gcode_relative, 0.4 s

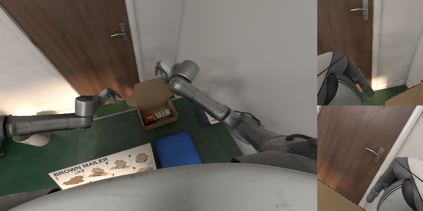R 640 -85 319, 25 28 -93, 90 30 33, 15, tips 15 27 134, 16 71 135, 7 47 80, -11 43 71. L 590 154 217, 11 -55 -83, -98 -20 0, 12, tips 15 -30 135, 17 -71 136, 7 -47 80, -11 -44 71. Base. Head -9 57. Camera 125 -9 832, 53 -8 -84, -15 -99 0

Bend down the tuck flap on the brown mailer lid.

T1 G91 G1 X0.3 Y-0.4 Z-22.8 A0.0 B0.0 C0.0 S5.8
T1 M100 (thumb) 1.7 6.4 0.1
T1 M100 (index) 0.7 -2.5 0.0
